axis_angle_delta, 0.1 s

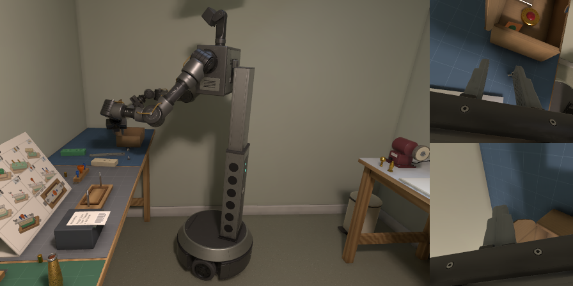R 772 -71 179, 64 46 -62, -50 -36 -79, 0. L 574 302 128, 34 -58 -74, -85 -53 2, 36. Base. Camera -428 1624 596, 27 -91 -31, -95 -30 6

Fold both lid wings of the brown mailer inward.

right position: 0.1 0.0 -0.1
left position: 3.5 0.3 4.4; rotation: -0.71 -0.47 -0.52 12.4
base: 0.0 0.0 0.0
